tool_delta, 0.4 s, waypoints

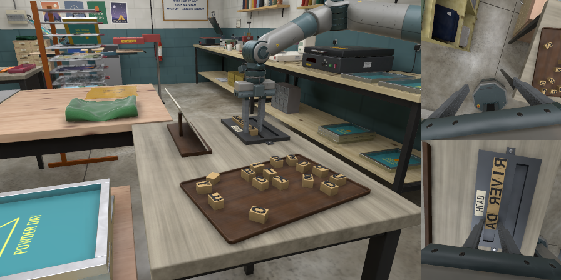R 147 334 994, 0 100 0, 96 0 27, 41. L 364 142 316, 0 100 0, -64 0 77, 128. Base. Camera 361, 0 35 94, 100 1 0

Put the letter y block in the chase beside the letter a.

R498499481500500501500 L500500500 B500500500
